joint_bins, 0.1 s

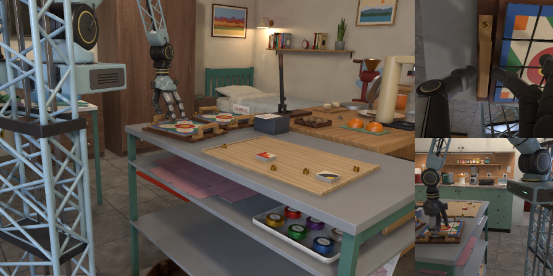R joints -15 42 -9 119 10 21 100, 605 65 66, -1 -4 -100, -19 -98 4, 24, tips 0 -25 176, 30 99 174, 0 23 178, -30 99 175. Torso joints 658. Camera -655 -899 373, 84 48 -26, 50 -86 3

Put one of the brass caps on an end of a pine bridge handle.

128 126 127 128 128 130 128 43 128 128 128 128 131 126 128 128 128 128 130 127 128
